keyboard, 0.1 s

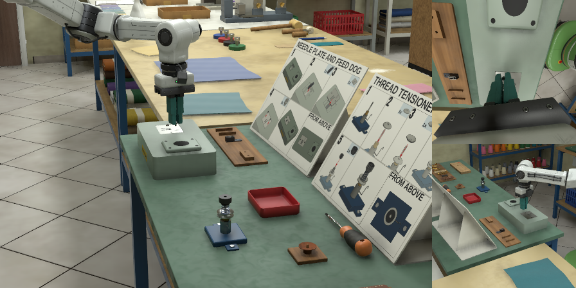R -112 540 1838, 0 100 0, -89 0 -46, 8. Camera 638, 0 32 95, 100 1 0

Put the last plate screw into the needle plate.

> a2 f4 w1 q1 x8
